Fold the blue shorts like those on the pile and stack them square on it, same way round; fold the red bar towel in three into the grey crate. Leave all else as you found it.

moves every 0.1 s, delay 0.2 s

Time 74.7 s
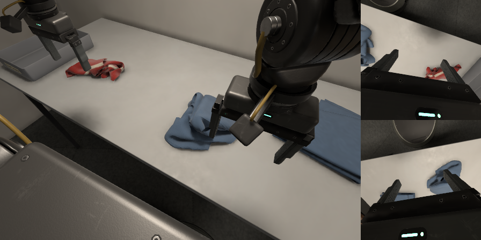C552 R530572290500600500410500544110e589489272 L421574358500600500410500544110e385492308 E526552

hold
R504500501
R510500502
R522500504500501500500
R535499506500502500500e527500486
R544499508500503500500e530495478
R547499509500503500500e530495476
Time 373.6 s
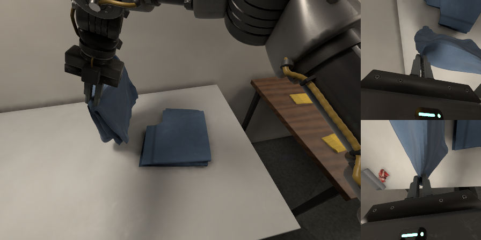C548 R442578334461591489592539501009e528513316 L438575385496599514503514401005e429506313 E497548

hold
hold
hold
hold
hold
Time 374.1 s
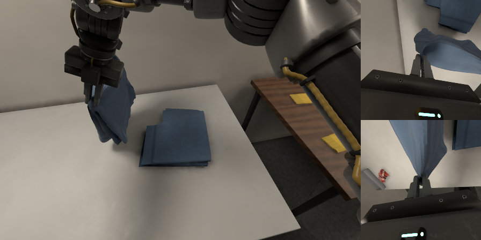C548 R441578333461591489592539501009e528514316 L438575385496599514503514401005e428506313 E497548

hold
hold
hold
hold
hold
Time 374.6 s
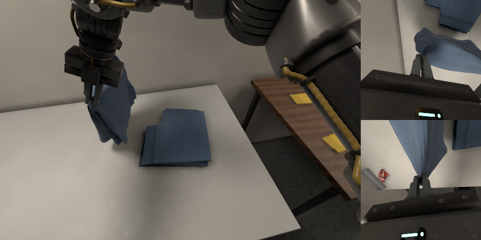C548 R441578333461591489592539501009e528514316 L438575385496599514503514401005e428506313 E497548

hold
hold
hold
hold
hold
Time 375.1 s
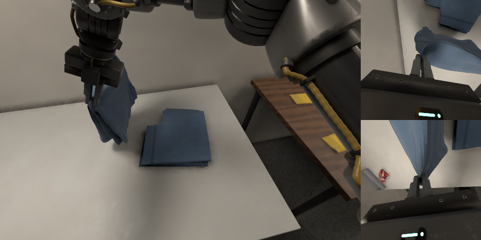C548 R441578333461591489592539501009e528514316 L438575385496599514503514401005e428506313 E497548

hold
hold
hold
R502503500 L502503500
R504508500500500499500 L505508500499500500500
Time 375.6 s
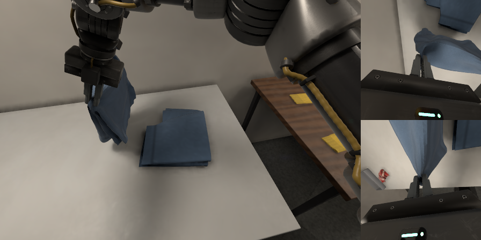C548 R441578333461591489592539501009e528514316 L438575385496599514503514401005e428506313 E497548

R509516500500500498500 L509516500498500500500
R513522500501500497500 L513521500498500500500
R516525500501500496500 L516525501498501500500
R517525500501500496500 L517525501498501500500
R518526500501500496500 L518525500498500499500
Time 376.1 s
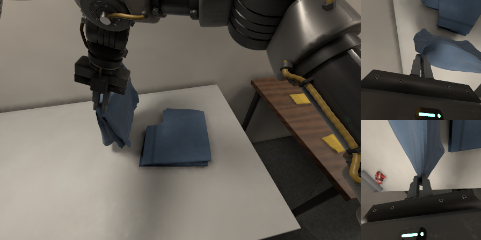C548 R445585334464593490593536501009e530516318 L442582385497599511504511401005e430509314 E497548

R519526500501500495500 L519525500498500498500
R520525500501500495500 L520525500499500498500
R521524500501500495500 L520524500499500498500
R523522500502500496500 L522522500500500497500
R524520500502500496500 L524520501500500497500
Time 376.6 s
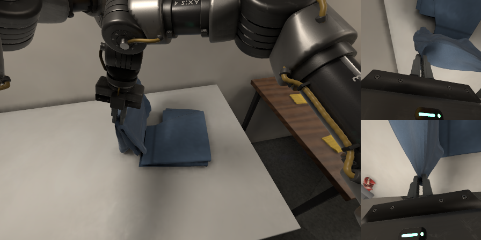C548 R456600334472596492596528502009e535522323 L453597386499600508503508400005e436519319 E497548

R525519500501500496500 L525518501501500498500
R526517500501500495500 L527517501501500498500
R528516501501500496500 L528515500502500498500
R528515500501500496500 L528515500502500498500
R529515500500500496500 L528514501503500498500
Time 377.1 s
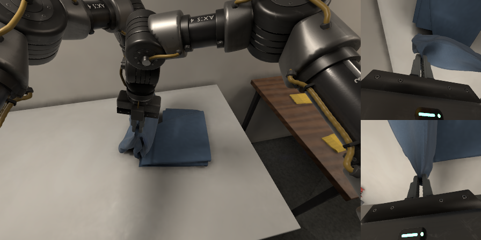C548 R469609334479598494598521503009e542526326 L466606386503600509504508400005e441526321 E497548

R529515500500499497500 L529515501503500497500
R528515501e522504505 L528516501503500497500
R527516501500500499500 L528516501503501497500
R527517501 L527517500503501498500
R526518500 L526517500504500497500
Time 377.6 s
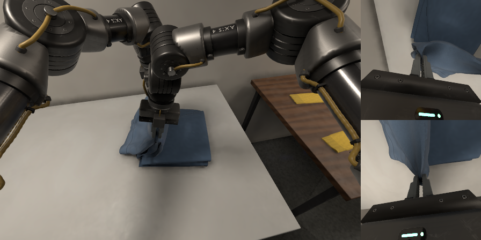C548 R483617335483598495598517503009e553528329 L480614387507599513504513401005e446532322 E497548

R526517500 L526518501505500497500
R525517500 L525517501505500497500
R524517501 L525517500505500497500
R523517500 L522516501505500497500
R518513500 L517512501505500498500
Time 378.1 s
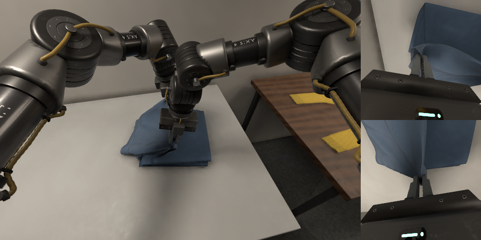C548 R496626335483598495598517503009e564534331 L493623387512597521504520402005e450539323 E497548

R512508500 L512508500
R505503500 L506503499502500499500
hold
hold
hold
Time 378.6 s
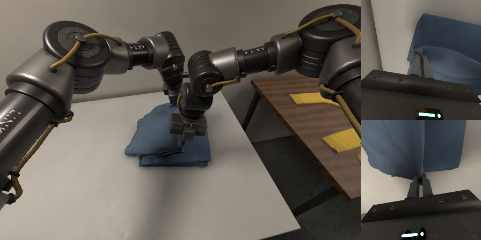C548 R501630336483598495598517503009e569537331 L498627388514596525505525403005e451541323 E497548

hold
hold
hold
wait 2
R501501500 L499502500499500500500
R501503500 L498505500499500501500
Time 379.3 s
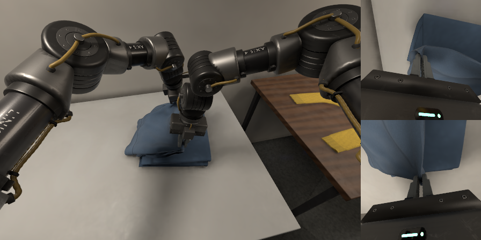C548 R501630336483598495598517503009e569537331 L498627388514596525505525403005e451541323 E497548

R502506500501500500500 L497511500498500502500
R502509499 L496515500497499503500
R502511499 L494517500497499504500
R502511499 L494518499498499504500
R501510500 L493518499498500503500
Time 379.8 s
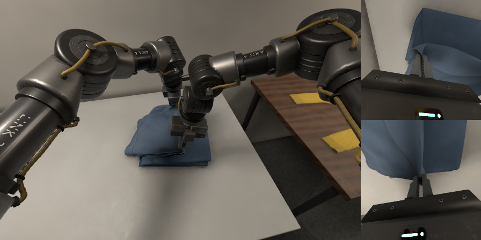C548 R502634336483598495598517503009e569540332 L496633388510597521505521402005e456546323 E497548

R501511500 L494518500499500502500
R501511500 L493518500500500502500e504519500
R501510500 L494517500500500502500e504518500
R501507500 L495513499
R501506499 L497508500500500501500
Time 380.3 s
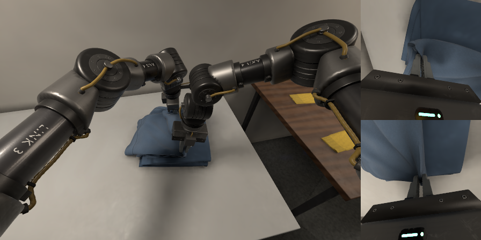C548 R502640336483598495598517503009e569544332 L494642387506598520504520402005e459553322 E497548

L498503500
R500501500
hold
hold
hold
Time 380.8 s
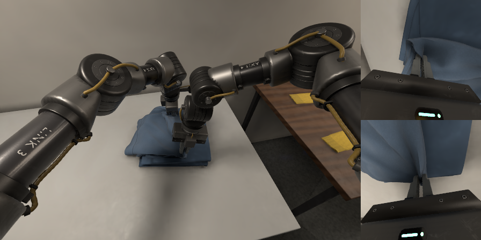C548 R503641336483598496598517503009e569545333 L492644387505598520504519402005e459556322 E497548

hold
L500501500500500500513
hold
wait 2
L500500500
hold
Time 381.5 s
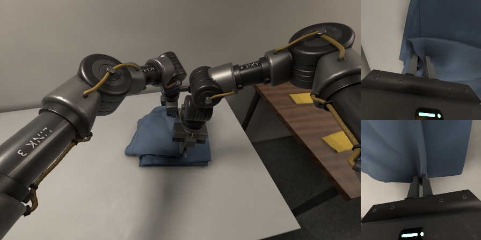C548 R503641336483598496598517503009e569545333 L492644388505598520504519402018e459556322 E497548

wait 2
L500500502501500500500
L500498506503500501500
L499494513505499502500
L499491518508498503500
L499487520510496503500
L499486518510493504503
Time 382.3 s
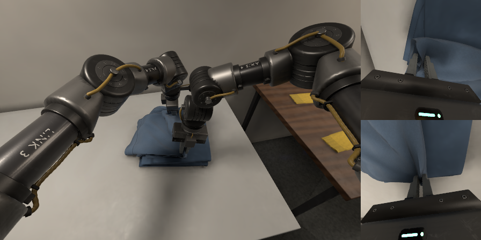C548 R503641336483598496598517503009e569545333 L492642392503597526505525403018e461556322 E497548

L501488512507490502500
L502492505504489500505
L503494501502488498500
L502495499502486497503
L502495498502484496500
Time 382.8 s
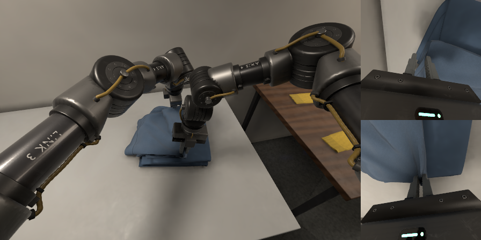C548 R503641336483598496598517503009e569545332 L492637397496593535517536408023e465555320 E497548

L502496497502483496503
L503496497502483495500
L503497496502483495500
L503497496502482494500
L503498496502481494505
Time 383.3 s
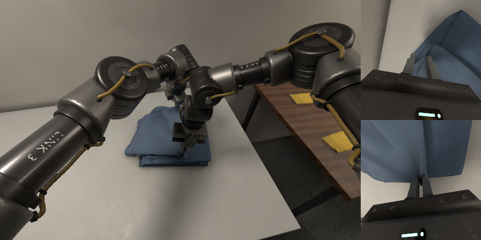C548 R503641336483598496598517503009e569545332 L494635396492593537545536419029e468556319 E497548

L502499496502481494500
L503499496502482495503
L503500496502483495500
L503500496502484495500
L502500497502484494500
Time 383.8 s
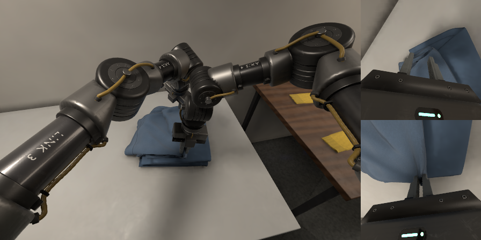C548 R503641336483598496598517503009e569545332 L495634394489592537574533441037e470556319 E497548

L502500497501484494505
L502500496501484495500
L504500496501485495500
L503500497501490497500e506505496
hold
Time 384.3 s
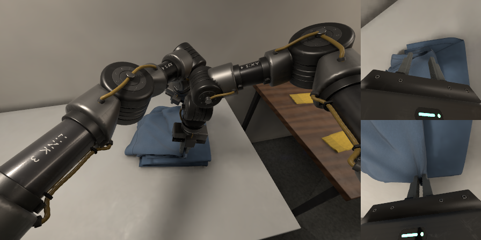C548 R503641336483598495598517503009e569545332 L497634392488592537589526463042e472557318 E497548

Le500505498
Re499496500
Le496505501
Le490506504
hold
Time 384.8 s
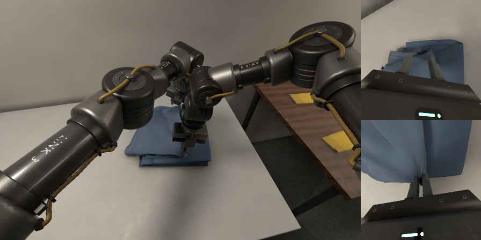C548 R503641336483598496598517503009e569544332 L497634392487592537592525469042e474560317 E497548

Le487507505
Le485509505
Le485512504
Le488512503
Le488515502
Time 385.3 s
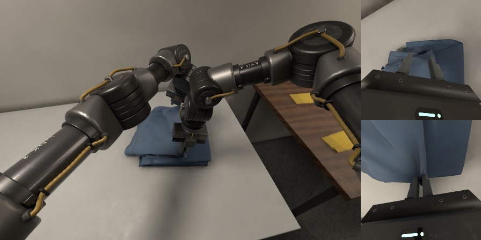C548 R503641336483598496598517503009e569544332 L497634392487592536592525469042e467564319 E497548

Le489516501
Le490520499
L500500500501499500503e491519499
L501501498501493498500e495519497
L503501496501488496505
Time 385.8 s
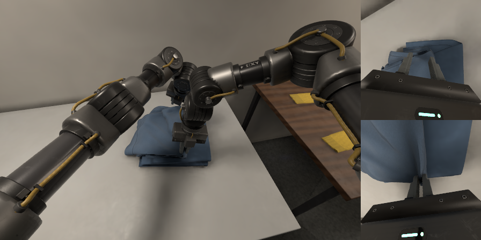C548 R503641336483598496598517503009e569544332 L497634392487592536592525469042e463570319 E497548

L504501495501484495500
L504501496502484495500
L504501495502484495500
L503502495502485495503
L502502496501489496500
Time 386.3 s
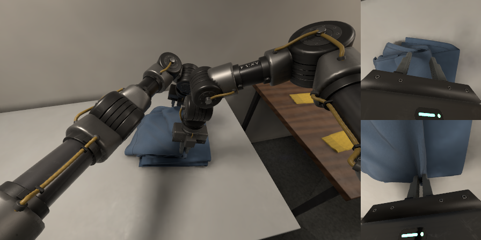C548 R503641336483598496598517503009e569544332 L498635390486592535598519491047e462576318 E497548

L501501498500493498500
L501500499500497499500
hold
hold
hold
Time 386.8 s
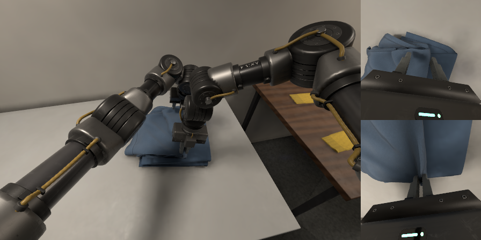C548 R503641336483598496598517503009e569544332 L499636389485593534599514506050e463578318 E497548

L502502499
L505504498500500500495
L508508496
L509511495
L508515495
L505516497
